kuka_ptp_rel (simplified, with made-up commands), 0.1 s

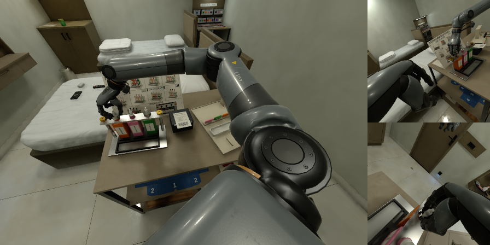R joints 88 55 -82 91 114 -50 -25, 628 -48 170, -1 -1 -100, 31 95 -1, 27, tips 16 25 123, 26 70 125, 6 68 124, -13 40 63. L joints 62 74 -33 69 121 -86 -28, 617 355 304, -16 -30 -94, -68 72 -12, 12, tips 17 -26 124, 25 -67 125, 6 -44 75, -13 -40 66. Torso joints 612. Base. Head -38 48. Camera 113 -49 565, 53 -41 -74, -62 -79 0

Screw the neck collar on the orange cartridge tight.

R: PTP_REL {A1 3.00, A2 1.38, A3 -5.05, A4 4.25, A5 -8.17, A6 4.39, A7 15.13}
R: GRIP(11.8)
R: SET_thumb({thumb_x 0.2, thumb_y 2.0, thumb_z 0.0})
R: SET_middle({middle_x 0.0, middle_y -1.0, middle_z 0.0})
L: PTP_REL {A1 0.03, A2 0.00, A3 -0.01, A4 0.05, A5 -0.02, A6 0.01, A7 0.06}
